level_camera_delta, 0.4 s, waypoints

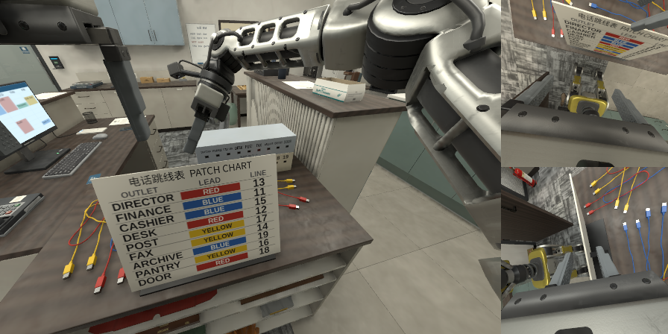R -131 174 329, -41 81 -42, -24 34 91, 44. L -178 69 158, 0 100 0, 97 0 26, 110. Base. Head -15 35. Camera 503, 0 57 82, 100 0 0

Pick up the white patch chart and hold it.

R500508497500500500500 L500500500 B500500500 E500500
